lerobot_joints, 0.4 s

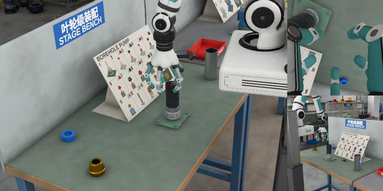R joints 1 21 140 0 19 -49, 390 -5 210, 0 0 -100, 67 74 0, 77, tips 0 -47 146, 44 -15 146, 27 38 146, -27 38 147, -44 -14 147. Torso joints 867. Base. Camera 14 1334 951, 28 -82 -49, -95 -30 -5
{"j1.pos": 1.0, "j2.pos": 20.6, "j3.pos": 140.4, "j4.pos": 0.3, "j5.pos": 18.8, "j6.pos": -49.4, "grip.pos": 49, "thumb_x.pos": 0.0, "thumb_y.pos": -46.6, "thumb_z.pos": 146.4, "index_x.pos": 44.0, "index_y.pos": -14.5, "index_z.pos": 146.5, "middle_x.pos": 27.4, "middle_y.pos": 37.7, "middle_z.pos": 146.3, "ring_x.pos": -27.3, "ring_y.pos": 37.7, "ring_z.pos": 146.7, "little_x.pos": -44.0, "little_y.pos": -14.1, "little_z.pos": 146.7, "t1.pos": 867.4, "forward.pos": 0.0, "left.pos": 0.0, "turn_left.pos": 0.0}

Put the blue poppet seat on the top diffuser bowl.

{"j1.pos": -2.9, "j2.pos": 30.4, "j3.pos": 127.6, "j4.pos": 0.5, "j5.pos": 21.7, "j6.pos": -50.3, "grip.pos": 52, "thumb_x.pos": 0.0, "thumb_y.pos": -49.7, "thumb_z.pos": 146.4, "index_x.pos": 47.2, "index_y.pos": -15.2, "index_z.pos": 146.5, "middle_x.pos": 29.0, "middle_y.pos": 40.3, "middle_z.pos": 146.3, "ring_x.pos": -29.0, "ring_y.pos": 40.4, "ring_z.pos": 146.7, "little_x.pos": -47.2, "little_y.pos": -15.8, "little_z.pos": 146.7, "t1.pos": 867.5, "forward.pos": 0.0, "left.pos": -0.1, "turn_left.pos": 0.0}
